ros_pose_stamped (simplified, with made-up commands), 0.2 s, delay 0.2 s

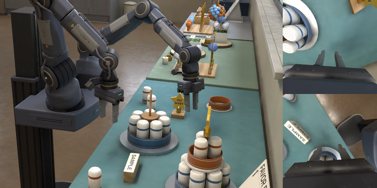R 289 -282 152, 0 0 -100, -86 50 0, 55. L 578 -47 127, 11 -9 -99, 65 76 0, 33. Base. Camera 679 -1606 781, -19 91 -36, 98 21 3
right_pose: {position: {x: 0.2893, y: -0.2818, z: 0.1515}, orientation: {x: 0.498, y: -0.867, z: -0.001, w: 0.001}}
right_gripper: {position: 0.0547}
left_pose: {position: {x: 0.5781, y: -0.0474, z: 0.1272}, orientation: {x: 0.348, y: 0.935, z: -0.024, w: 0.066}}
left_gripper: {position: 0.0325}
base: {forward: 0.0000, left: 0.0000, turn_left: 0.000}

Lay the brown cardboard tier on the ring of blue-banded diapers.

right_pose: {position: {x: 0.2893, y: -0.2815, z: 0.1516}, orientation: {x: 0.498, y: -0.867, z: -0.001, w: 0.001}}
left_pose: {position: {x: 0.6212, y: 0.0433, z: 0.1135}, orientation: {x: 0.279, y: 0.953, z: -0.032, w: 0.112}}
